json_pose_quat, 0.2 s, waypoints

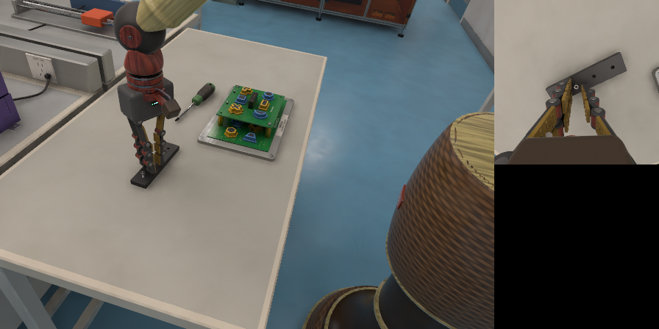R 717 213 40, -1 0 -100, -31 -95 0, 17. Camera 335 660 531, 27 -71 -65, -90 -43 11
{"arm": {"position": [0.717, 0.213, 0.040], "rotation": [0.001, 0.988, -0.155, -0.003], "gripper": 0.017}}

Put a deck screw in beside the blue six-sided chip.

{"arm": {"gripper": 0.007}}
